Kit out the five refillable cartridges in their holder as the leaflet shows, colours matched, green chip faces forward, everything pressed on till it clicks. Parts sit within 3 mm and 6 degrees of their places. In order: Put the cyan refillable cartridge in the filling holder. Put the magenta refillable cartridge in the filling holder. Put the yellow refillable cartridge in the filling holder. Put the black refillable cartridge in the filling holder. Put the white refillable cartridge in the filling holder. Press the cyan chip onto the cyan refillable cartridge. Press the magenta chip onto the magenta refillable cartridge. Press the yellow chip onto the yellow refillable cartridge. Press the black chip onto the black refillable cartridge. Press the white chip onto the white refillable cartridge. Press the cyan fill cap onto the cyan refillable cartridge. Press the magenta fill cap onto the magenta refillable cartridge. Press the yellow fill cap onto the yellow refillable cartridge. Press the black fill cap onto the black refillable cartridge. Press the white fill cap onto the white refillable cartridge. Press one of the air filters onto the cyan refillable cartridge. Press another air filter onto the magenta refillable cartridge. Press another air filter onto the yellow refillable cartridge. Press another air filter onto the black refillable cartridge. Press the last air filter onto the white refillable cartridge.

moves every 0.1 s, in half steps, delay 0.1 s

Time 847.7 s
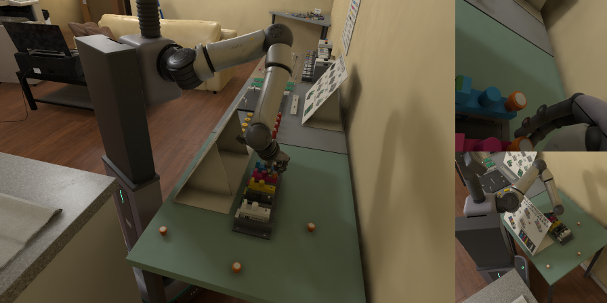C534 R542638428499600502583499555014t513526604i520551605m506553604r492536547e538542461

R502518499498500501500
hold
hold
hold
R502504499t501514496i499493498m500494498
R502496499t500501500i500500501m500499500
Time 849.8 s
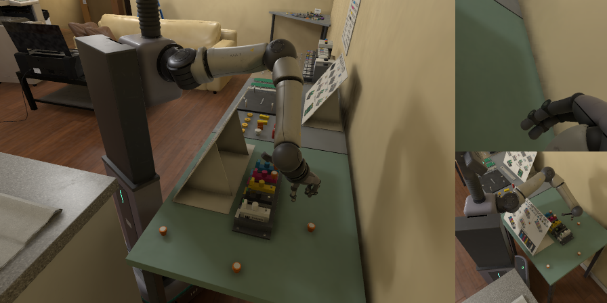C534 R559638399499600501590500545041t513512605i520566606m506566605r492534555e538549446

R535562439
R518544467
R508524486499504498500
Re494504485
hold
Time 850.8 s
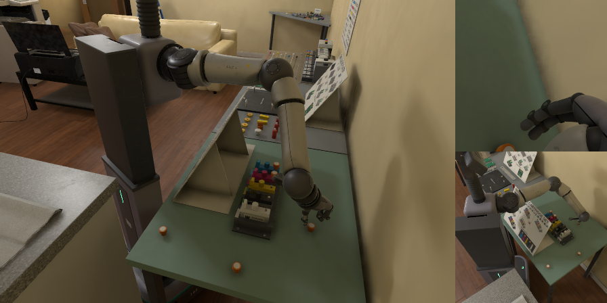C534 R565648388500600500592500540039t513513605i520565606m506565605r492534555e534558432

R500526500t500505500i500494500m500495500
R500524500t500504500i500494500m500495500
R499520503t500504500i500494500m500495500
R498514501t500504500i500494500m500495500
Rt500505500i500494500m500495500
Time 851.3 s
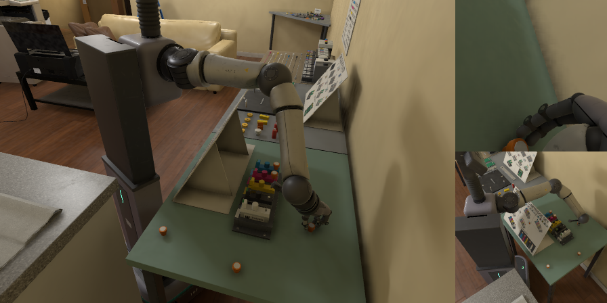C534 R566653388500600499591500541023t513520605i520555606m506557605r492534555e533560430

Rt500505500i500493500m500495500
R499498503t499500500i500498499m500495500
Rt500504499i499496499m500499500
Rt501513497i499494498m499496498r500500498
Rt502520494i498491497m499494497
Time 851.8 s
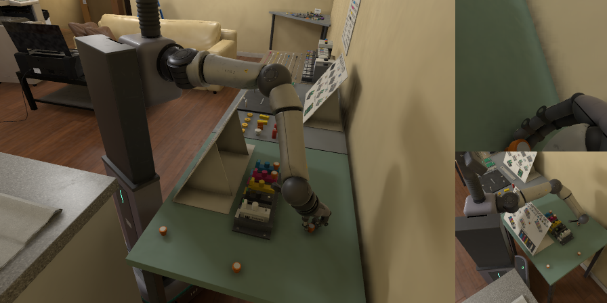C534 R565654388500600499591500541017t512521605i520550606m506552606r492534555e533560429

Rt502516495i499492497m499494497r500500497
Rt502516495i498491497m500493497
Rr500500498
Rr500500498
hold
R497494504i498490497r500500498
R491468509500494500500
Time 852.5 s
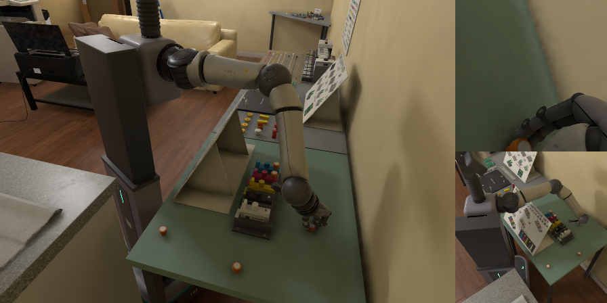C534 R565654388500600499591500541014t513524605i520550606m505552605r492534551e533560429

R480438522500482500500r500500498
R455418548501460502500
R431410573501438502500t502516495r500501498
R413414591501422502500t502518494i498489496m500492497e518452570
R404420599501414502500t502520493i498488495m499491496
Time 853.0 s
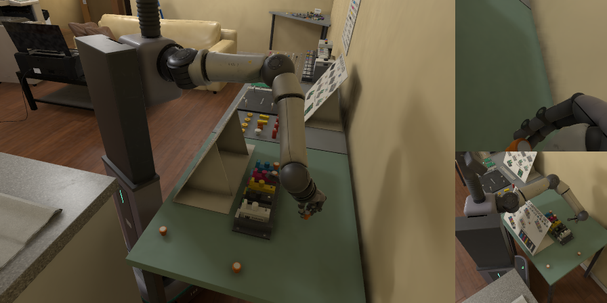C534 R560643394500600499583500556014t512524605i520550606m505552605r492534548e536555437

R401432603502412503500t503521493m499490496r499501499
R404446599504416503500
R423476579504432503500
R446506555502452503500
R469518531502472503500
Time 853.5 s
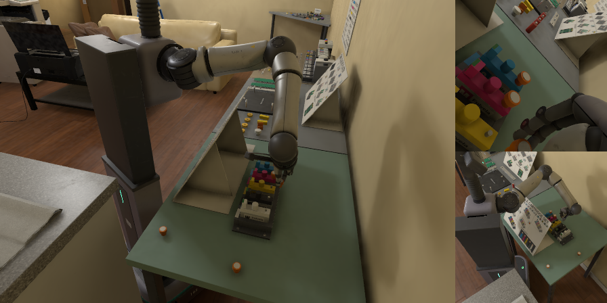C534 R542631413500600499540501592014t513524605i521549606m505551605r491536547e539548452

R484514516501486502500
R492506507
hold
hold
hold
